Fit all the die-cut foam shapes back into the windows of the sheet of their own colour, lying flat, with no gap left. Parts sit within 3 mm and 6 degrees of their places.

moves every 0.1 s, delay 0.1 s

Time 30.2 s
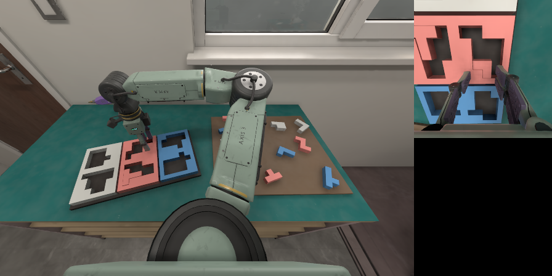C550 R440612339500600501474499597051e531551329 E500550

R549486520499504500500
R555490523500505500500
R559493524500505499500
R559497525500506499500
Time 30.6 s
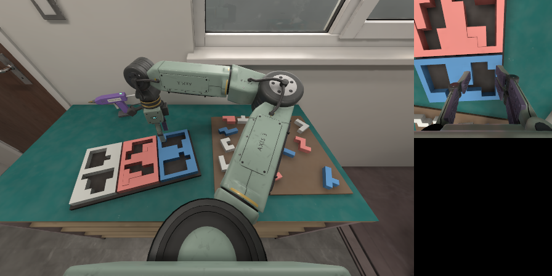C550 R462606348499600501481499598051e551550319 E500550

R559499525500506499500
R561501525500506500500
R560500525500505500500
R560500525500505499500
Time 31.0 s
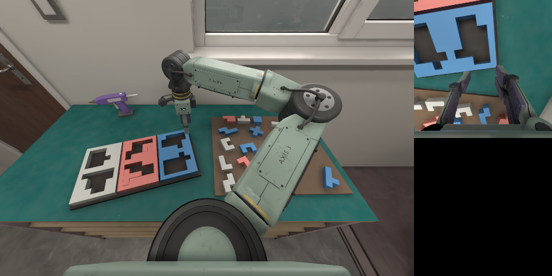C550 R486606358499600500489500599051e564553308 E500550

R559500525500505499500
R560501525500506499500
R560500525500506499500
R559500524500506499500
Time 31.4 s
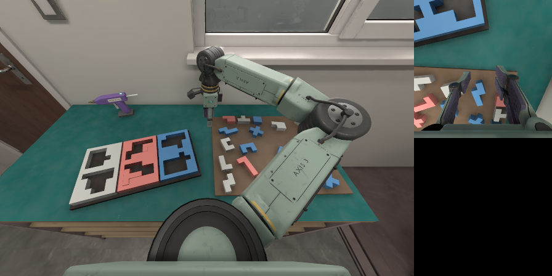C550 R508606367499600500496500600051e570555302 E500550

R560501525501506499500
R560502525501505500500
R558504524500505500500
R554506522500505499500
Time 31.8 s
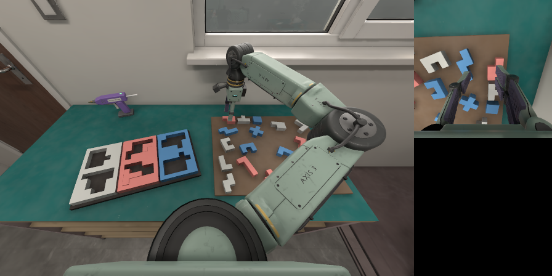C550 R536606378499600500505500600051e575558297 E500550

R548508520500505499500
R539509517501504499500
R529509513501503499500
R519508509
